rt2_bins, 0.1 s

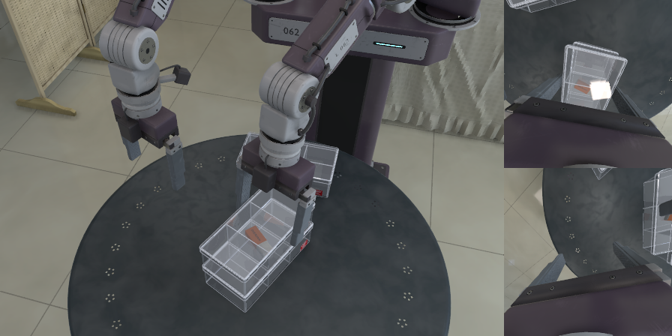R 520 -290 842, 0 0 -100, 41 91 0, 110. L 566 -59 819, 14 -6 -99, 40 91 0, 110. Camera 1084 60 1511, -66 -19 -73, -27 96 -1

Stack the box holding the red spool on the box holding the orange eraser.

0 128 128 128 128 128 128 1 128 128 134 128 128 127 1
